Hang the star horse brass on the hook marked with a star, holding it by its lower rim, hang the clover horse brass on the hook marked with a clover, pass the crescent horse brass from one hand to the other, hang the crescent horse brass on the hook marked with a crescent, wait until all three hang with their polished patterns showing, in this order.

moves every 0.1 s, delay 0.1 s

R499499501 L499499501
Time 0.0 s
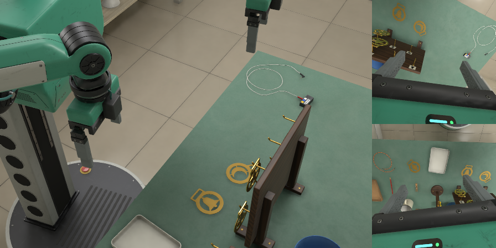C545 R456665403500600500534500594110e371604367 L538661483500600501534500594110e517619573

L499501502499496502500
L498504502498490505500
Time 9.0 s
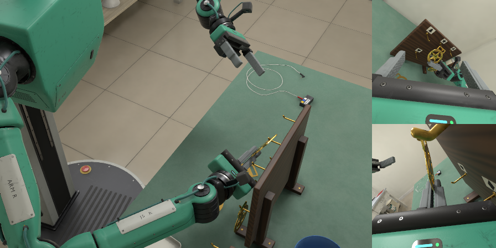C545 R541721450562506578568545442015e420719369 L538692490546523414441436451110e506644624

hold
R499499500500500500524
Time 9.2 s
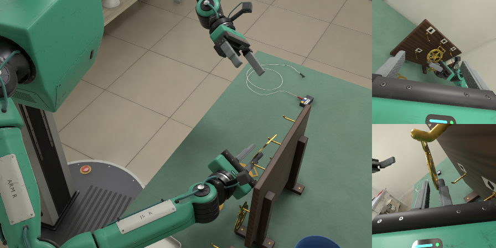C545 R541721450562506578568545442018e420718369 L538692490546523414441436451110e506644624

R499498500
R500497499500500500529
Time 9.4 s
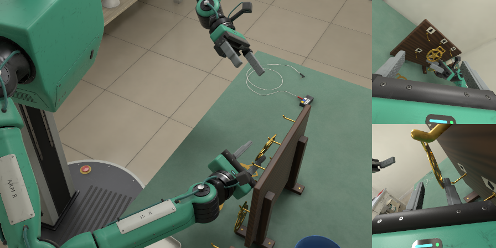C545 R541721450562506578568546442042e421718369 L538692490546523414441436451110e506644624

R500496499
R500496499500500500531
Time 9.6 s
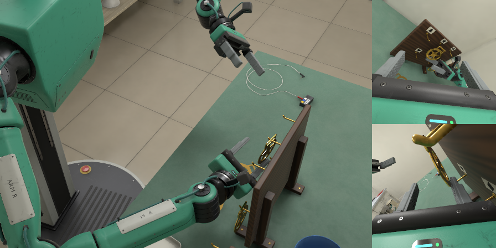C545 R542721450562506578568546442067e421718369 L538692490546523414441436451110e506644624

R500496500
R500497500
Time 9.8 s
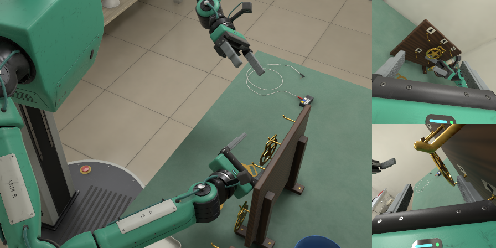C545 R542720450562506578568546443093e421718368 L538692490546523414441436451110e506644624

hold
hold
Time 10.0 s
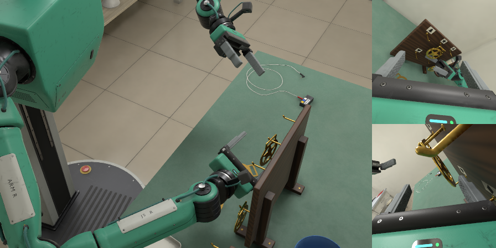C545 R542720450562506578568546442093e421717368 L538692490546523414441436451110e506644624

hold
R493498493
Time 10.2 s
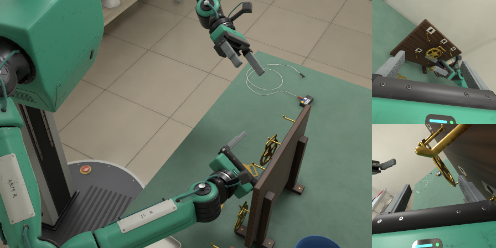C545 R542720450562506578568546442093e421717368 L538692490546523414441436451110e506644624

R487497485
R483497480
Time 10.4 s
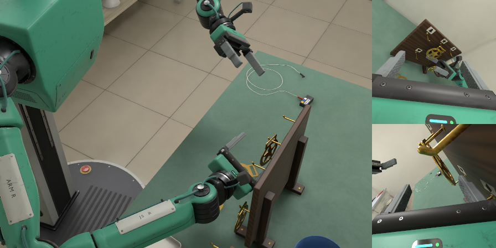C545 R540720448562506578568546442093e420717368 L538692490546523414441436451110e506644624

R481497481
R476497488
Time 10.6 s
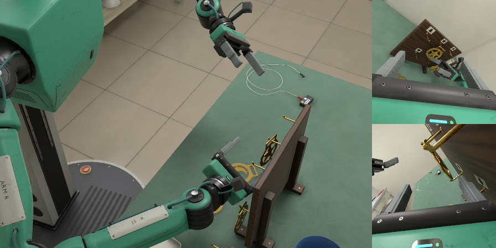C545 R537719444562506578568546442093e416717366 L538692490546523414441436451110e506644624

R470497498499499500500
R466501510495497499500 L499499501
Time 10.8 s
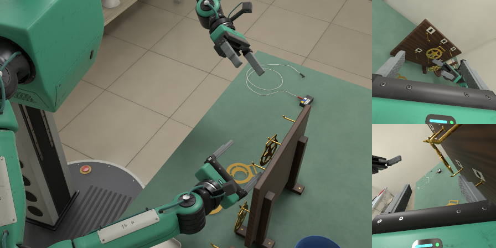C545 R532719442562506578568546442093e411716364 L538692490546523414441436451110e506644624

R466508519490494499500
R470519525482488499500
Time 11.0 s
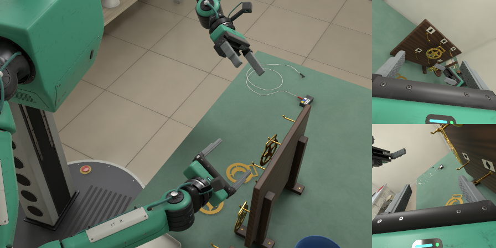C545 R524720444560509579570542442093e406714361 L538692490546523414441436451110e506644624

R476528526475484499505
R481531524472482498500
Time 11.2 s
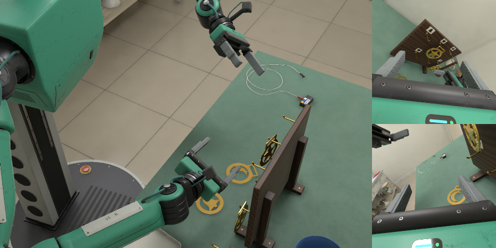C545 R519724450553521582575533443093e406710359 L538692490546523414441436451110e506644624

R485530521472482497500e531474498
R490528517472482496500e535477502
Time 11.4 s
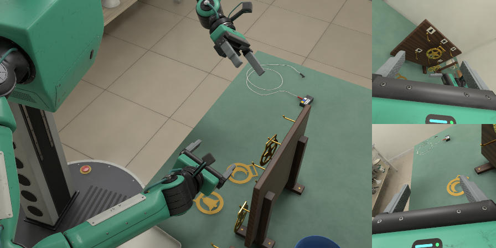C545 R515732454543537582583520448098e411704357 L538692490546523414441436451110e506644624

R494527514471482495505e537480506
R500525511471482495500e541482511
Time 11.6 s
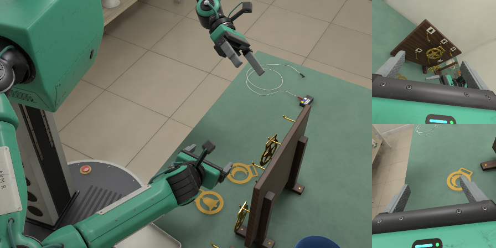C545 R513738457534552578590507456103e418699357 L538692490546523414441436451110e506644624

R506523508471482496500e545482516
R512522507471483498500e549482521
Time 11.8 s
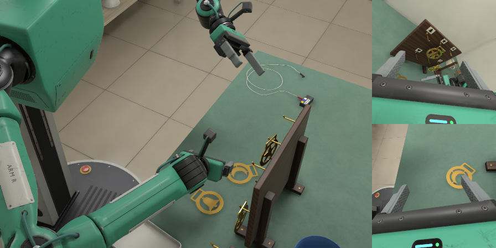C545 R514743459527567569595495468104e426695359 L538692490546523414441436451110e506644624

R517521505471483499504e552483527
R521520504470483501500e555482534
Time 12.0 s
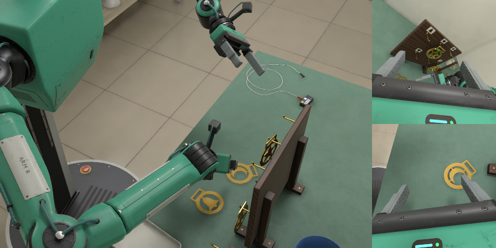C545 R517748460520580557598489481107e436692363 L538692490546523414441436451110e506644624

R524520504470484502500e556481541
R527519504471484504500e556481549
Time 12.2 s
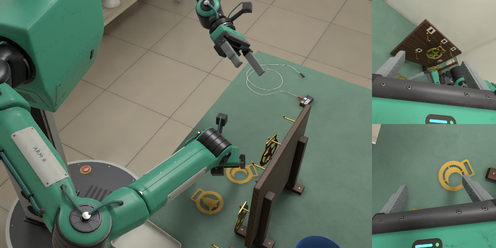C545 R522752461513591540599487497108e447688370 L538692490546523414441436451110e506644624

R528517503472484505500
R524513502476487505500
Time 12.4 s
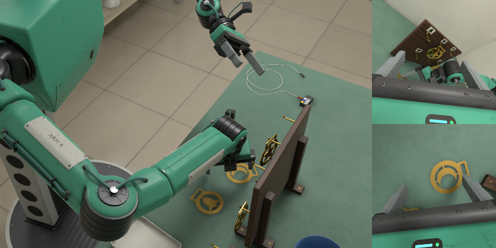C545 R528757461507597521599491510108e459684380 L538692490546523414441436451110e506644624

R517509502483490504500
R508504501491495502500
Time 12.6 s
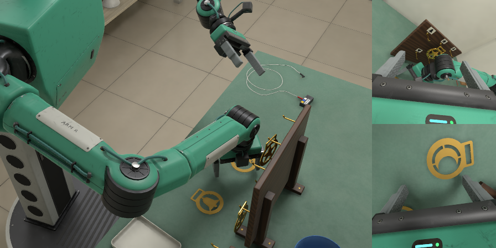C545 R534759462502600505598497520108e468681390 L538692491546523414441436451110e506644624

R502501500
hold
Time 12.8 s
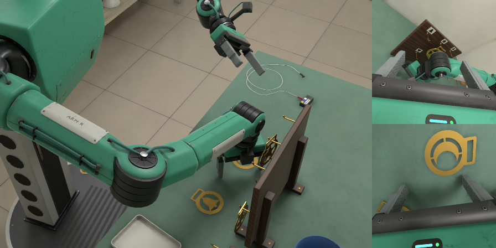C545 R535760462500600500597500523108e471680396 L538692491546523414441436451110e506644624

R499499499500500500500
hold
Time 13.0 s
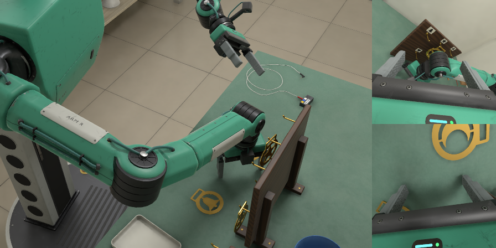C545 R535760462500600500597499523108e472680396 L538692490546523414441436451110e506644624

R499499502 L499499501
R502497508500499500500 L500496505500498500500e498504503
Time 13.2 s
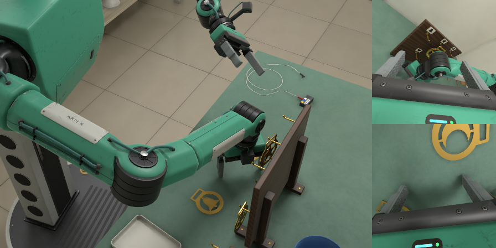C545 R535760462500600500597500523108e472680396 L538692490546523414441436451110e506644624

R506495517 L501493509500496499500e495504507
R512495531500498500500 L502491513500495499500e492504511
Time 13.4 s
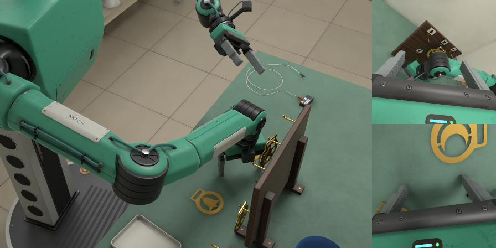C545 R536759464500600500597500524108e473680397 L539691492547523415442436450110e505644625

R515496541500497500500 L502491515500494499500e491502512
R514499539500497500500 L502490515500494499500e492500508
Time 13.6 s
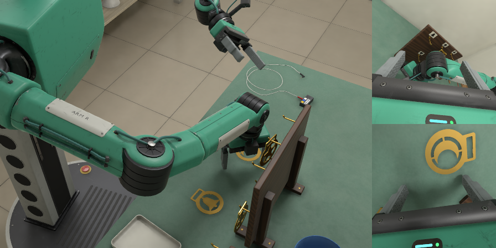C545 R539758471500600500597500525108e475680403 L539690495551523417443436448110e503645627

R511503528500498500500 L501492512500495499500e493500508
R506507514 L500495506500497500500e496501505
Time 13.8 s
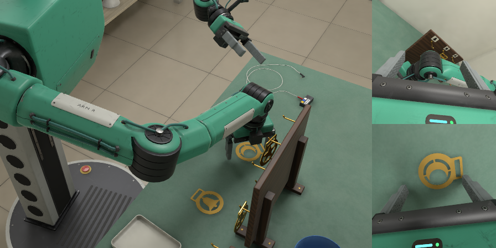C545 R542758479499600500596501527108e479681411 L540688498554523419445437445110e501645630

R501508505 Le499501502
R499508501
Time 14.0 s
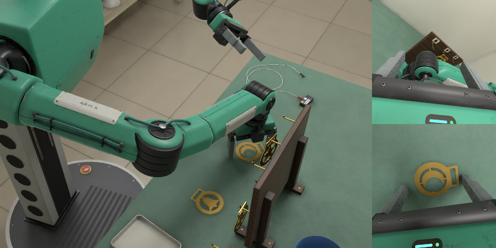C545 R543760482499600500596501528108e480682416 L540687499556523420446437444110e500645631

R499508500 L498499499
R499505500
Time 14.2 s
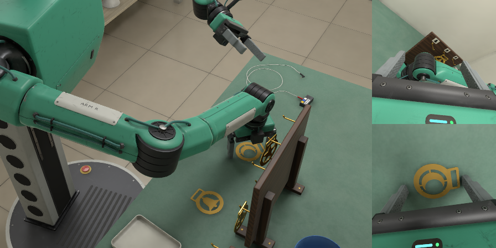C545 R543762482499600500596501528107e480683416 L540687499556523420446437444110e500645631

R499504499500499500469
hold
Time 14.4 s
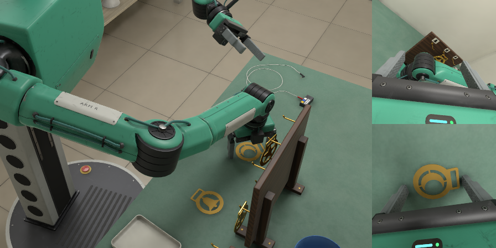C545 R543762482500600500596500528107e480684417 L540687499556522420446437444110e500645631

R498504499500500500500
hold
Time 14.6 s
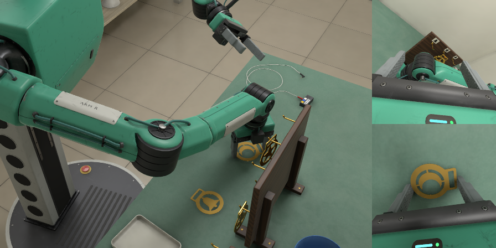C545 R544762482500600500596500528087e480684417 L540687499556522420446437444110e500645631

hold
hold
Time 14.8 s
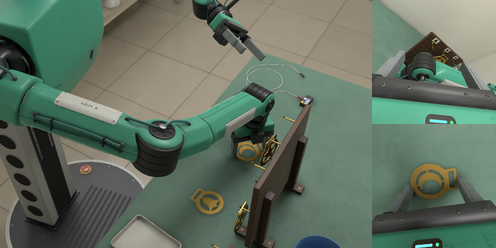C545 R544762482500600499596500528087e480684417 L540687499556523420446437444110e500645631

hold
hold
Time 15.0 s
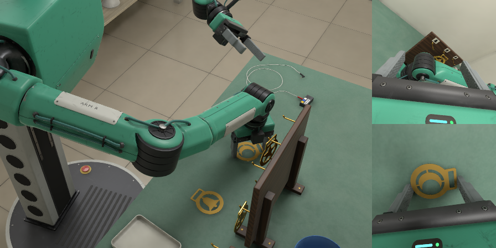C545 R544762482500600499596500528087e480684417 L540687499556523420446437444110e500645631

L499498498
hold
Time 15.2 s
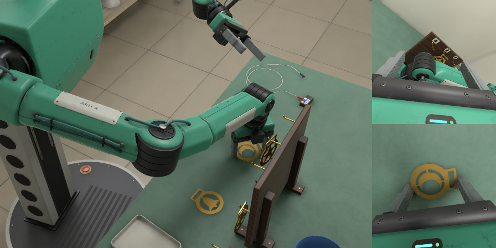C545 R544762482500600499596500528087e480684417 L540687499556523420446437444110e500645631

hold
hold
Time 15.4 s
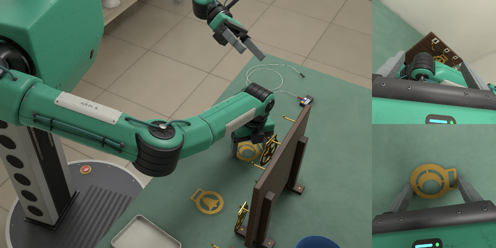C545 R544762482500600499596500528087e480684417 L540687499556523420446437444110e500645631

R498496499
R497488498501499499500
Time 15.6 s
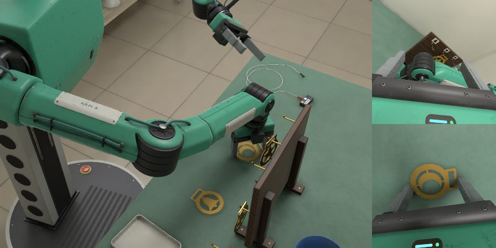C545 R544762482500600499596500528087e480684417 L540687499556523420446437444110e500645631

R492480492504495497500
R485476484507490494500
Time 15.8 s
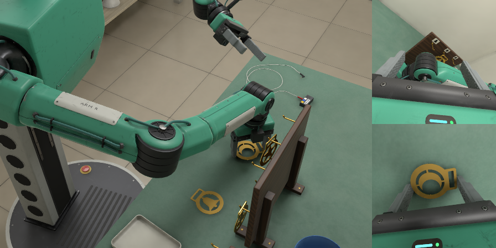C545 R543760482501600500596499530087e480683416 L541687499556523420446437444110e500645631

R474473474512484491500
R465469466516480490500 L498500497
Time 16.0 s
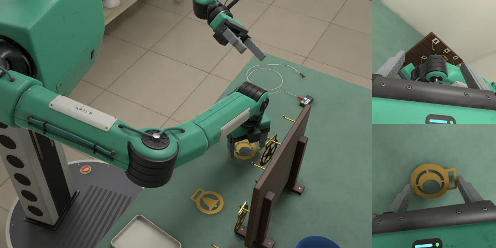C545 R539755478506600507592492538087e477680407 L540687499556522420446437445110e500645631

R461466462519479491500 L498504490501500499500
R460464462520479493500 L496509481
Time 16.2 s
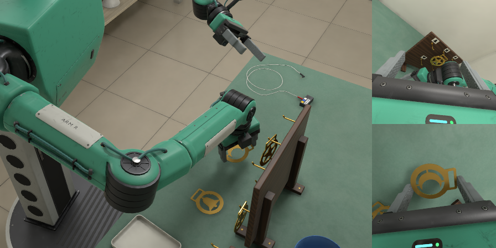C545 R532748470511597520584480550087e469679391 L540687498556523420446437444110e500645630

R459463463521480494500 L493517469502499499500
R459463463522481495500 L489525457502499500495
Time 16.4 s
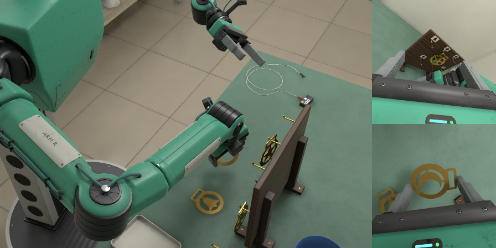C545 R523741462511593536575469558087e457679377 L539690494556523420446438444110e504645627

R459462462523483496500 L485529450502498500500
R459461461524483498500 L482530448502496500500e539512427
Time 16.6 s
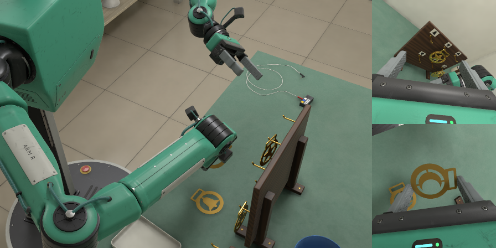C545 R515733455508585551566457562087e444680366 L537696484557524421446439442105e511646616

R459460461526483498500 L480530449501495500500e534515424
R460460461528484498500 L480530450501494500496e527521423
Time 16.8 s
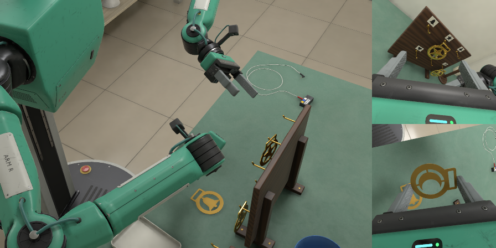C545 R506725447502575566557445561087e431682358 L533702473559525423448440440105e519648601

R462460460529484497500 L481531451500494501500e519527424
R465461459529484497500 L482532451500494501500e511531424
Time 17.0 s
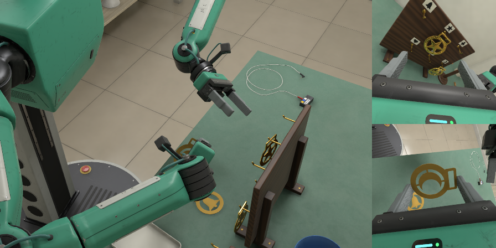C545 R498717439495560580550432554087e419684353 L529709462562526426451440437101e525652585

R468462459530484497500e484506497 L485532452500494500500e505533428
R471466460529485496500e483510498 L487533452499494499497e498536432
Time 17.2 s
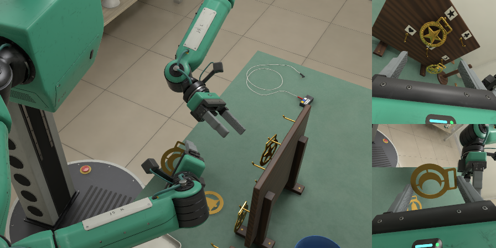C545 R491709430487542590542421544087e410686351 L525716451565526429454439435101e528658569

R478472467524488496500e491511501 L490533451499494499500e494538436
R484480477518491498500e498509502 L492532451499495499500e488536441
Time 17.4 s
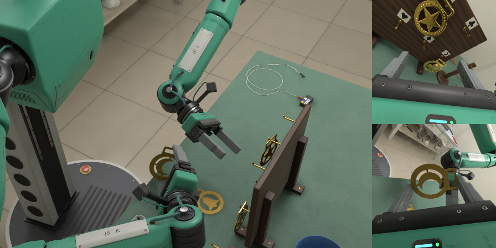C545 R485703421478524595536412531087e405687350 L523723441569525432456439434098e528666554

R492489489510494499500 L495531453499496499500e484533446
R497496497 L497530456499496498500e482530452
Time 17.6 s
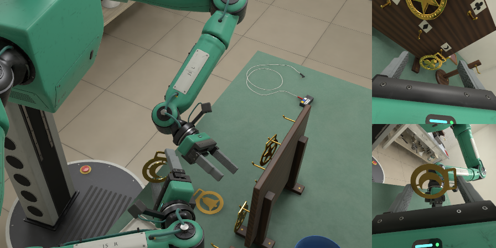C545 R483699417473514595534409523087e404689350 L521730430571524434458439432098e525673542

L499523466
L500514478499499499500
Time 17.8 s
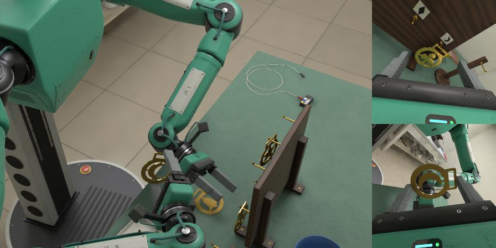C545 R482699416472513595533408522087e404689351 L521736420573523436459439432098e521680531

L501506491
hold
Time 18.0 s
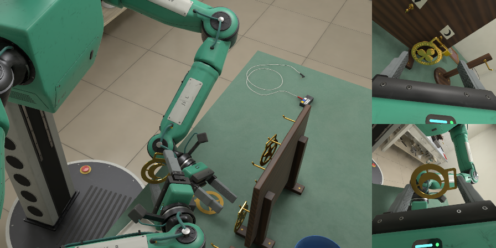C545 R482699416472513595533408522087e404689351 L521739416574522436460439432098e519683526

hold
hold
